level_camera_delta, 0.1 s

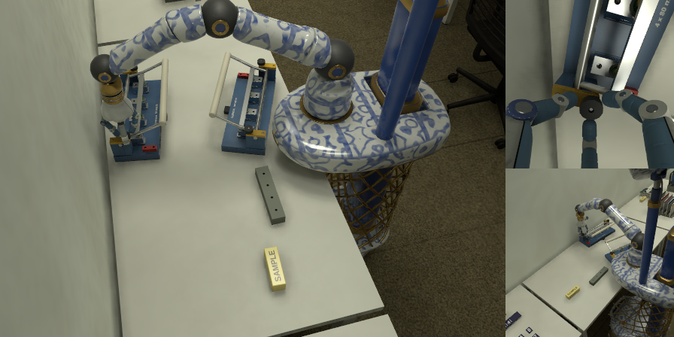R -387 1046 963, -2 100 1, 98 2 -20, 33, tips 0 -24 146, 21 12 147, -22 12 147. Base. Camera 1158, 0 78 62, 100 0 0

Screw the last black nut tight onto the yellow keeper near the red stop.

R500500500500500500490t500504500i495497500m505498500 B500500500
